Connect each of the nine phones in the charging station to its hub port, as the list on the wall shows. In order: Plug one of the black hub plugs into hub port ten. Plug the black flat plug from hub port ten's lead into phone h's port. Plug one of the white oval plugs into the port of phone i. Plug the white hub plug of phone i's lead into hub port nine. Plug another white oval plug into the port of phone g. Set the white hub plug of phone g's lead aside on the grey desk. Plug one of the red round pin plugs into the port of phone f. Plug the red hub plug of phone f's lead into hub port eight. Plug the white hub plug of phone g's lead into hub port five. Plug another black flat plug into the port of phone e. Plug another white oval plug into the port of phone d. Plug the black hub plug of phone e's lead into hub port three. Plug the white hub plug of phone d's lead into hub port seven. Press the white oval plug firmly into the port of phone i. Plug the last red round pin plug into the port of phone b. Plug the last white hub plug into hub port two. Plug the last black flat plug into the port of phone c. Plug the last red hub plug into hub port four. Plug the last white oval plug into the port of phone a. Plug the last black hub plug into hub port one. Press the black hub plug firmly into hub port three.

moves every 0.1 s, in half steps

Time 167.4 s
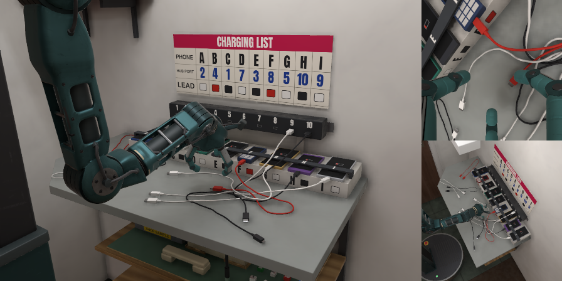C519 R498606501506590544472543414074t500456653i540523653m460523652e442574416

hold
hold
R498524500
R498548502
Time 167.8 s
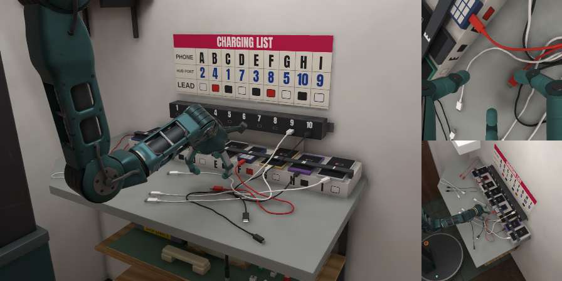C519 R498609501505590543473543414074t500455652i540523653m460523652e443574416

R500544500
R502526500
R500514500
R498508500
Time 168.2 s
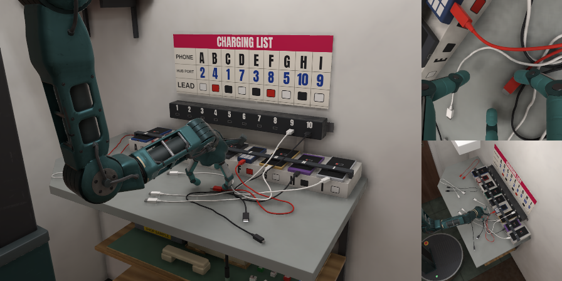C519 R498616501505590543472543414074t500455652i540523653m460523652e442574416

R498504500
R496504503
R491502507
R485502512
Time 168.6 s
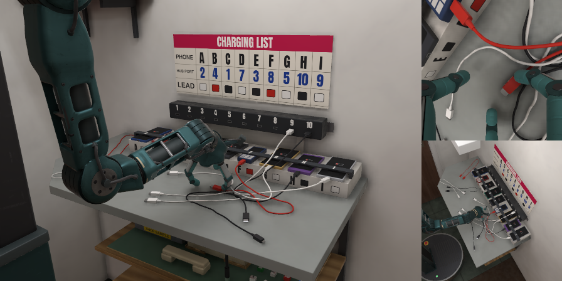C519 R497617502506590543473543414074t500455652i540523652m460523652e442574416

R480502515
R476502519
R473502524i498499500
R473502526
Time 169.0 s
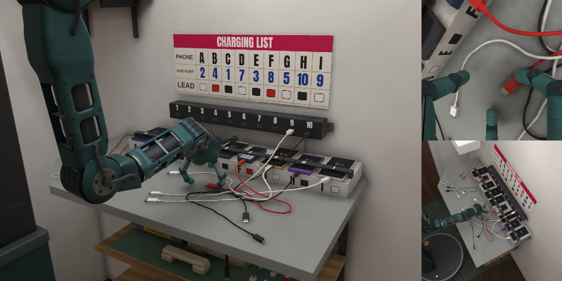C519 R493617505506590543473542414075t500455652i541523652m460523652e441575416

R473502526
R472502528
R470502532i497498500
R467502537
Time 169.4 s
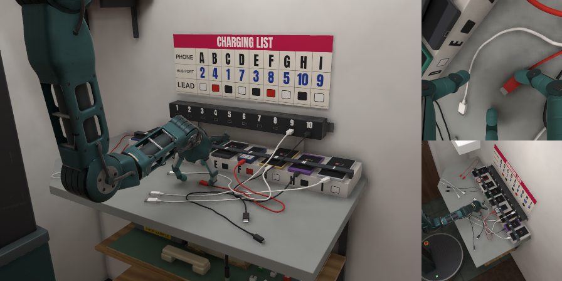C519 R487617511506590543473542414075t500455652i540523652m460523652e441574417

R467502541
R469502539
R479500525
hold
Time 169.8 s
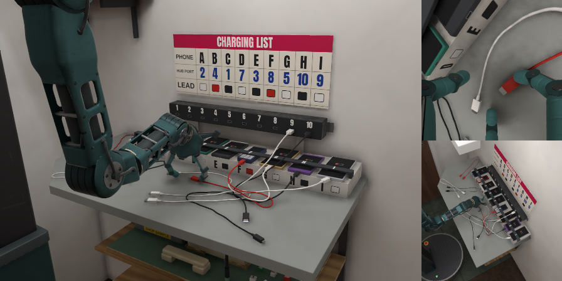C519 R481617518506590543473542414074t500455652i539523652m460523652e442574420

R500492500
R502486498
R502488498i500500501
Ri501501500
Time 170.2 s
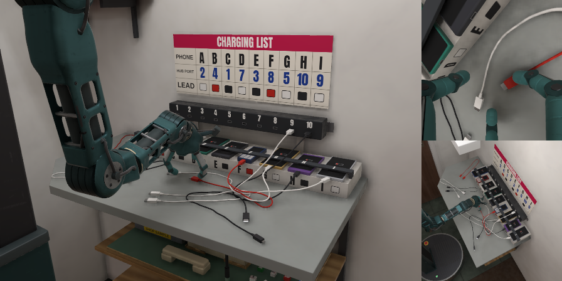C519 R481615518505590543473543414073t500455652i538522653m460523652e442574420

hold
hold
R500488502
R502476500500498500500t500503497i497499496m502499499
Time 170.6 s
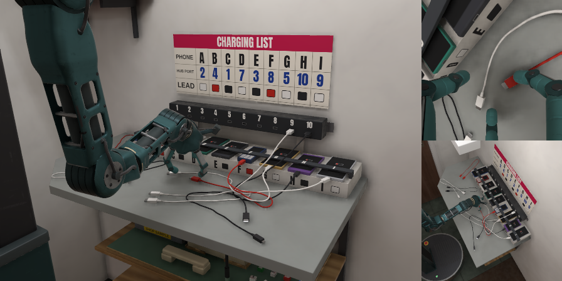C519 R481613518505590543473543414074t500455652i539522652m460523652e442574420

R505474493496490501500t500508491i492496489m507496491
R510480485494478501500t500511487i489494485m511494486
R519480475496460499500t500511487i490494488m510494486
R528476466498446498500t500510492i491495494m509495492
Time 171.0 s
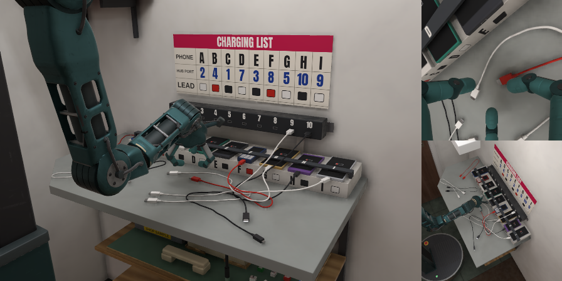C519 R484608514497591540493540409047t500468638i527515638m472516638e445574422

R535476463500434500500i491495498m509495497
R539482460504428499500i495497499m509495499
R541486458508428501500t500502500i495497500m505497500
R539488458510430501500t500505500i496498500m505497500
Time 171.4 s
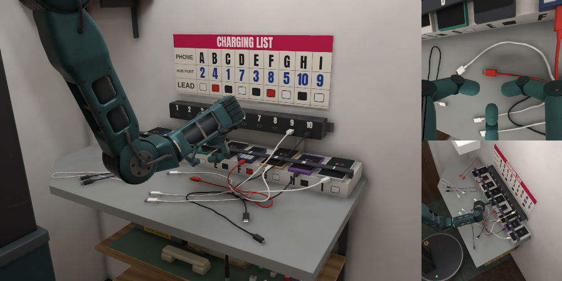C519 R490605506479590538533543416032t500473637i520512637m480511637e458571428

R535488461510436501500t500507500m503498500
R530490466508446503500t500505500
R521492475506460503500t500504500
R514494482504472501500t500501499i496498498m504498498
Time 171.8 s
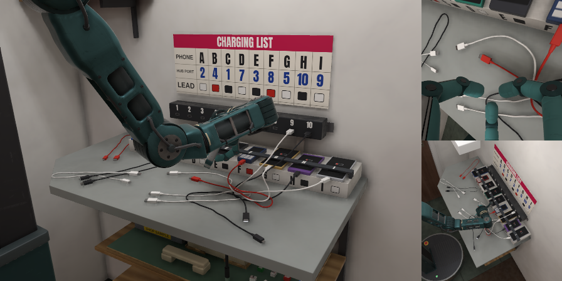C519 R497602498463587533564550441023t500480637i517510637m483510637e472565434

R507496489502484500500t500501500i499500500m500500499
Rm499500500
hold
hold
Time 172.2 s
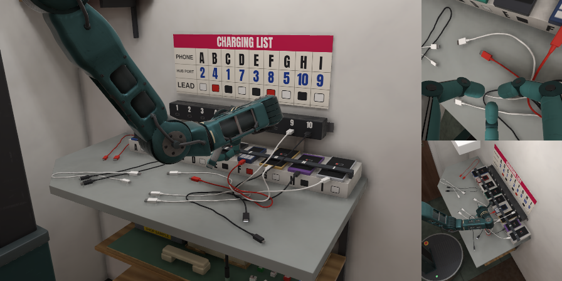C519 R497602497462587532567550445022t500480637i516509637m483510636e475563435

R491510511t500498500i503502500m498501500
R481520525m498501500
R472528534500498500500i502501500
R469534541
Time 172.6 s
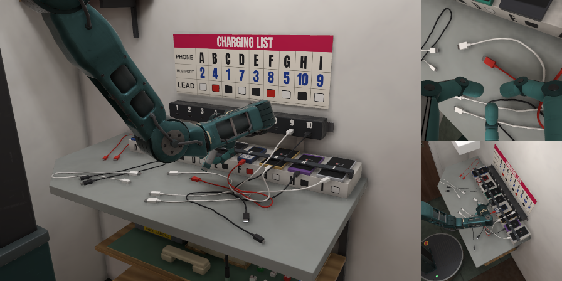C519 R494605502462587532567550445026t500478637i519511637m482511636e473563436

R467538543500496500500
R469540541500494500500
R473542536500494500500
R476542532500494500500
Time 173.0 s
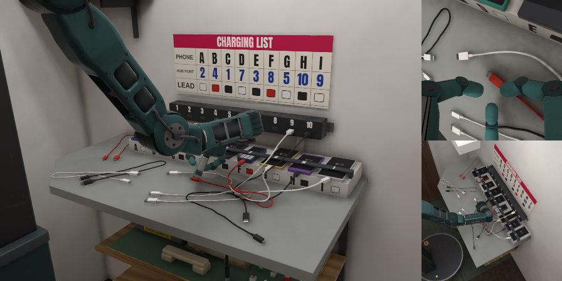C519 R486615511460587529569550448026t500478637i519511637m481511636e473562442

R483540523500494500500
R488536516
R495528507
R498520502t500504500i498499500m502499500
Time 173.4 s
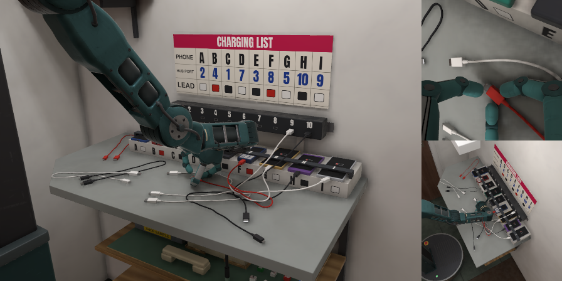C519 R484623514459587528570550449026t500478637i518511636m481511636e474559446

R500510500t500506500i496497500m504498500
hold
Rt500504500i496498500m504498500
Rt500504500i496497500m504498500
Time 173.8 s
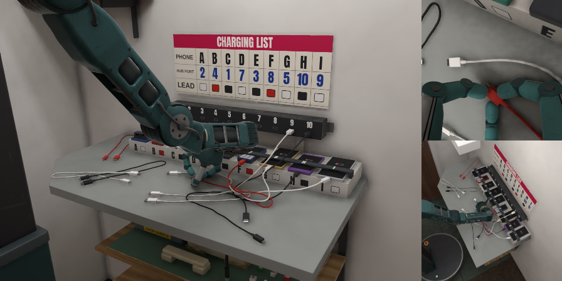C519 R484623514459587529571550449017t500485637i515509637m484509637e475559446

Rt500504500i500500499m499500500
Rt500504500i500500499
R498506500t500505499i500500499
Rt500505500
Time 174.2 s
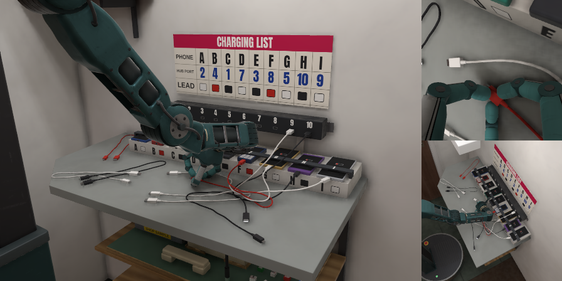C519 R484623514459587529571550449014t500490636i515509636m484509636e475559446

Rt500504500
Rt500499500
Rt500502498i495497497m505497497
Rt500505496i491495494m509495494
Rt500508494i488493492m512493492
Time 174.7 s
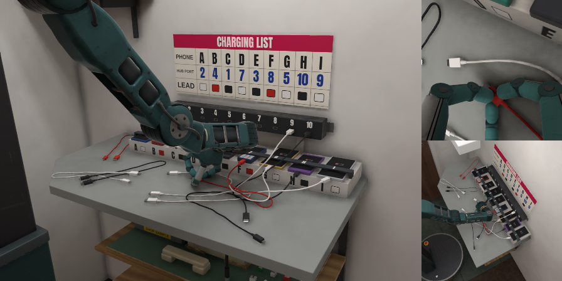C519 R484623514459587529571550449010t500495634i515509636m484509636e475559447

Rt500506496
Rt500503498
hold
Rt500499500
R500500502
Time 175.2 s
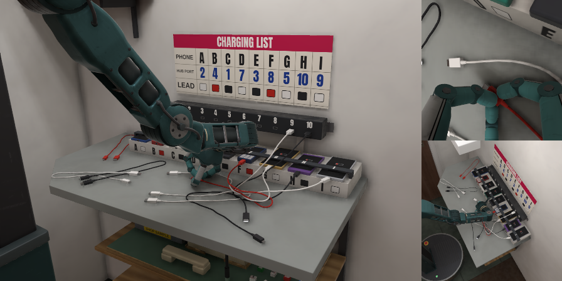C519 R484623514460587529571550449008t500499631i515508636m484509636e475559447

hold
hold
hold
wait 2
R499504496
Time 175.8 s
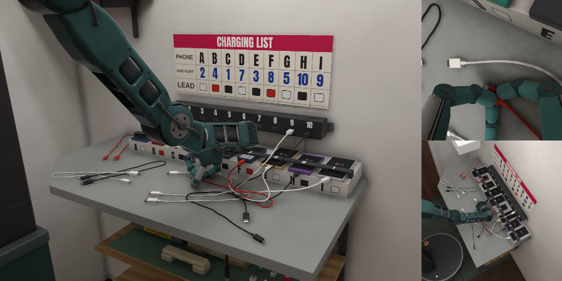C519 R484623514459587529570550449008t500498631i514508636m484509636e475559447

R499506492
R499508492
hold
Ri488493491
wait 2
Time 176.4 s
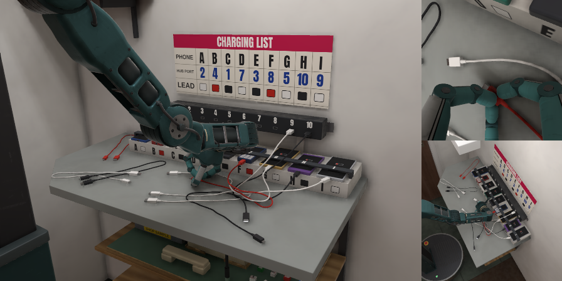C519 R484623514460587529571550450008t500498631i515508636m484509636e475559446

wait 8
R499502494t500502499i486492489m514492490
R499494494t500504497i484491486m516490487
R502482498502504502500i483490486m517490487
R508468499505512503500
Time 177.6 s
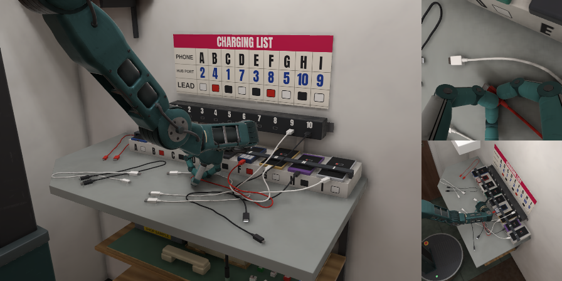C519 R484621513460587529570550449008t500501628i515508636m484509636e474560445

R520450497505526505500t500501500
R532436496505538505500t500500501
R544430496507546505500
R552430497508548503500
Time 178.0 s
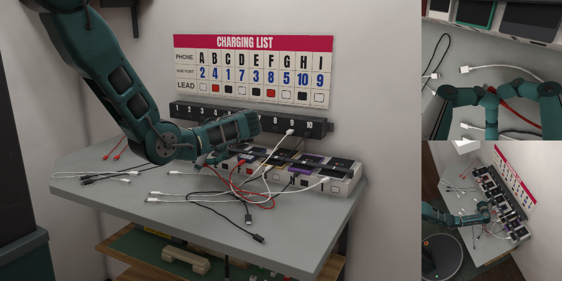C519 R491608513466584542553554435008t500502629i514508636m484509636e469566436

R558432496508550501500
R560434496508552501500
R562438498508552503500
R565444501508550503500
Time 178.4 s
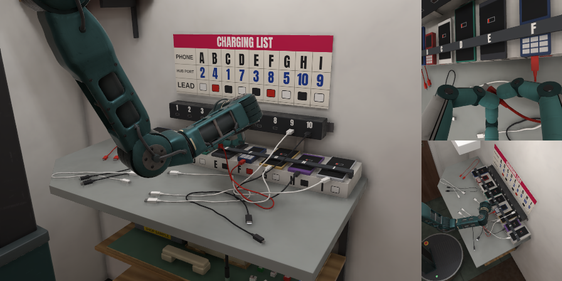C519 R503595513482581556529558424008t500502629i514508636m484509636e464569430

R570452507510552501500
R572462512508552501500
R575474518508552501500
R576484526508552499500
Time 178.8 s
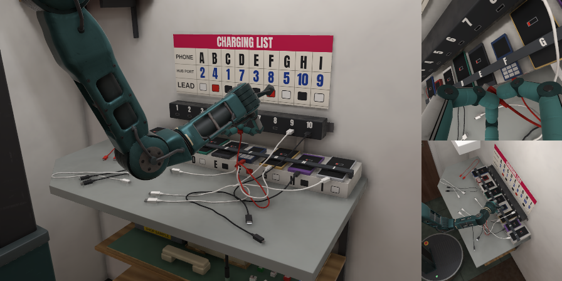C519 R521585515506577564494564424008t500502629i514508636m484509636e463569429

R577496532508552497500
R576504536508550497500
R564512538508542497500
R551516535508534497500
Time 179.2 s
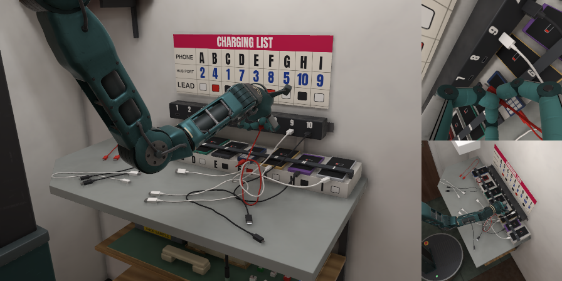C519 R538585522529573562468569434008t500502629i514508636m484509636e465568434

R534516530507526495500m518490486
R522514525503518495500
R510516517
R505522509
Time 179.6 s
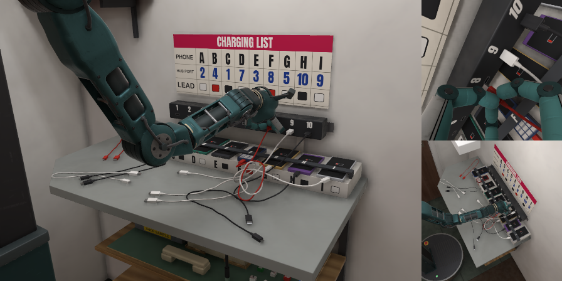C519 R544588528539570560461571442008t500502629i514508636m484509636e466566438

R502526502
R500524498
R497516496500502500500
hold
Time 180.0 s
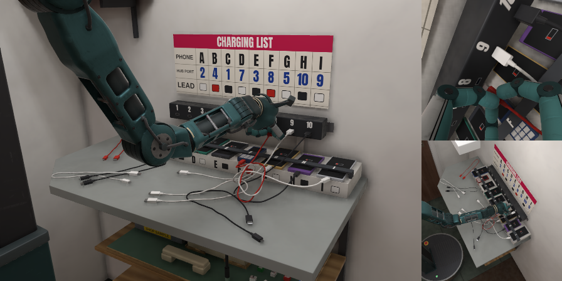C519 R544593527540570559461571442008t500502629i514508636m484509636e466566438

hold
R500500500
hold
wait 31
R505498507498500502500
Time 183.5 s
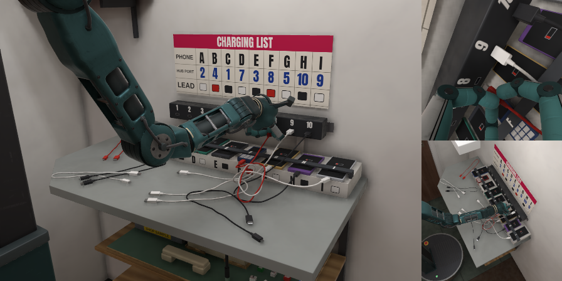C519 R544593527540570559461571442008t500502629i514508636m484509636e466566438

R508496515497500506500
R508498515
R505500509
R503498506
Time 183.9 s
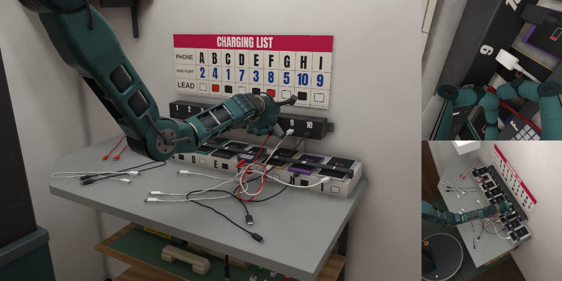C519 R545593530538572558459569441008t500502629i514508636m484509636e468564441

Rt500503499i481489485m520489485
hold
R500502502
R501502504
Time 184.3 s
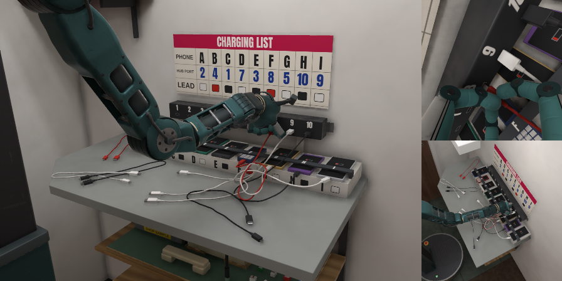C519 R545592530538572558459569441010t500504628i514508637m484509637e468564441

R503500504
R503498506
R503498506502498498500
R503496506509498495500
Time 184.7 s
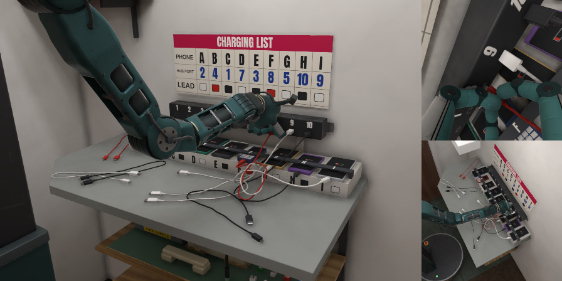C519 R546592531538572559460570441010t500505628i514508637m484509637e469564441

R503492506517500490500t500501500i480488484m521488484
R503488506518500487500
R503488508517500490500
R505492505513502492500t500501500
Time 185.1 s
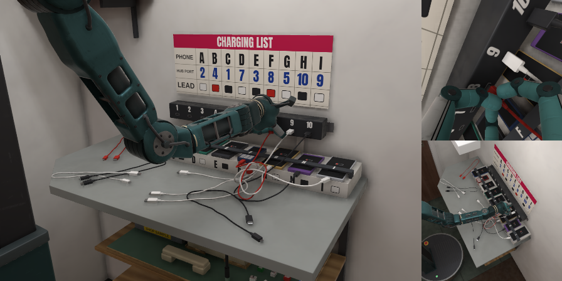C519 R546591531542561567465579449010t500505628i515508637m484509637e467565439

R505494505507502495500i479488484
R505494505m521488484
hold
Ri479488483
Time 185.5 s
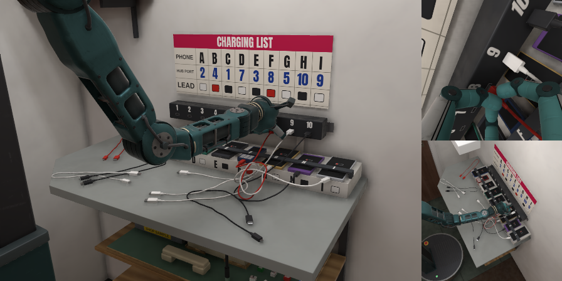C519 R546591531544559568466581452010t500506628i514508638m484509637e466566439

Rt500501500
R505494507t500502499i477487481m523487481
R505492509t500503499i477487480m524486481
R508490513
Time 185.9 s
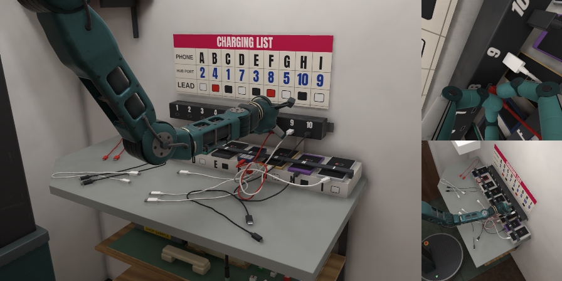C519 R546591531544559568466581452011t500507627i514508638m484509638e467565439

R510490515i476486480
R510492515
R510496517m524486480
R510498517
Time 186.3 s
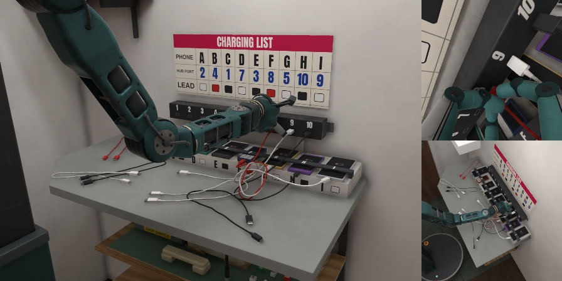C519 R547590532544559568466581452012t500509626i514508638m484509638e468565440

R508496515
R508496515t500499502
hold
hold
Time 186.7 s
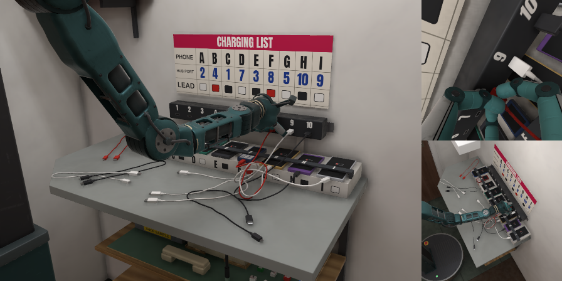C519 R547590533544559568466581452013t500510625i514508638m484509638e468564441

R505498507504500497500m524486480
R503498504t500492505i482490485m519489485
R500500502504500497500t500481509i493496493m508495493
R500500502505500495500t500476511i502501498m500500498
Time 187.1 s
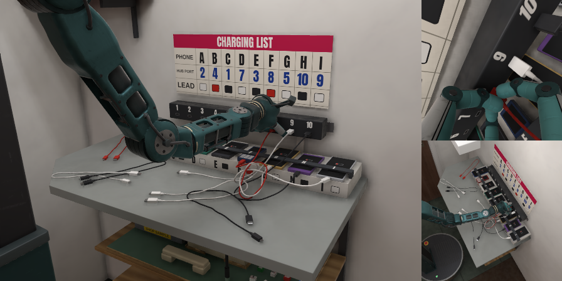C519 R547590533545557569467582454008t500503629i514508638m484509638e467565440

R500500500t500480507i503502498m499501498
R498496498t500481507
R498496498502500500500t500480507i503502500m499501499
R495504493t500489503i501501500
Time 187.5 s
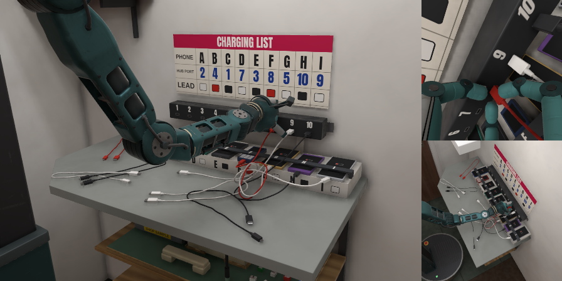C519 R546589532546554570469584455019t500484635i516510636m483510636e466566439

R495502491
R495502491t500497501i499500500
R497502492t500503500
Rt500505499
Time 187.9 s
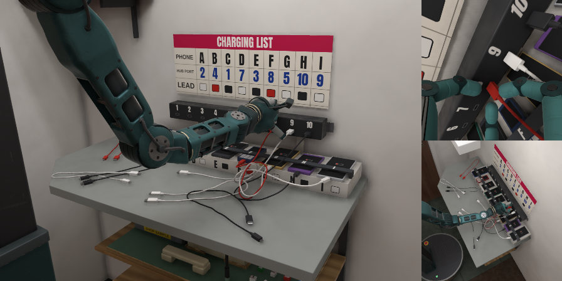C519 R545590530546554571468584456026t500476637i517510636m483510636e465567437

hold
R500500500
hold
hold
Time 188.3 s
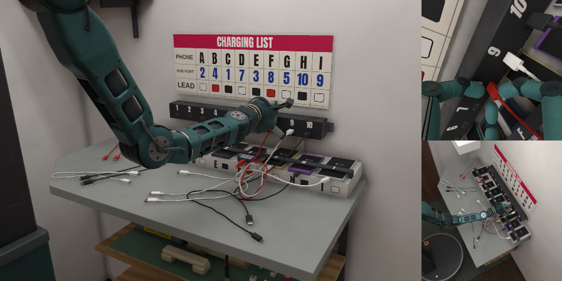C519 R545590530546554571468584456023t500480637i517510636m483510636e465567437

R497492496
R495484491498498498500
R492472487
R490466485
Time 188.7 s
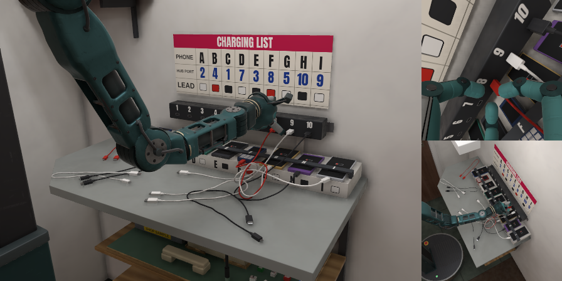C519 R544585528546555570470584455023t500480637i517510636m483510636e463568435

R486472490497496490500
R481480495491488477500
R471484498485480464500
R466480499481476452500
